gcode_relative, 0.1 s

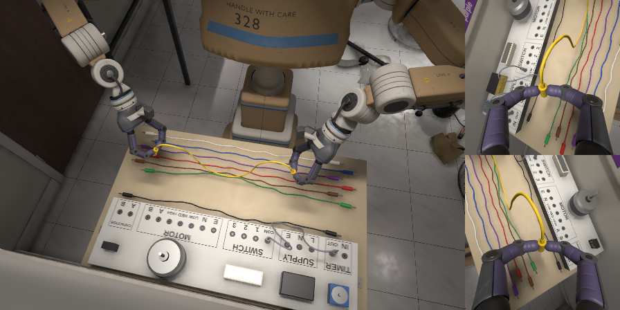R 436 -259 191, 42 42 -80, 88 -39 25, 7, tips 0 -13 130, 0 11 130. L 438 116 194, 42 -43 -80, -90 -32 -30, 7, tips 0 13 130, 0 -10 130. Base. Camera 750 45 890, -44 -12 -89, -19 98 -4

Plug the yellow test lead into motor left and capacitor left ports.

T1 G91 G1 X7.9 Y14.3 Z8.9 A3.9 B-0.4 C-2.2 S0.0
T1 M100 (thumb) 0.0 -4.0 2.0
T1 M100 (index) 0.0 5.0 4.0
T2 G91 G1 X7.3 Y-18.6 Z8.2 A-4.1 B0.3 C2.4 S0.0
T2 M100 (thumb) 0.0 -2.0 -2.0
T2 M100 (index) 0.0 2.0 -3.0
